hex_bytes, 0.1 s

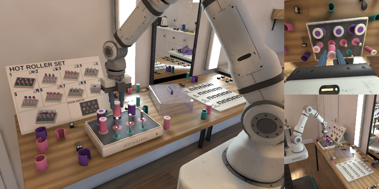R -90 382 725, 0 100 0, 84 0 54, 28. Base. Camera 533, 1 41 91, 100 -3 0

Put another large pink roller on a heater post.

800800853800800800D4C800800800
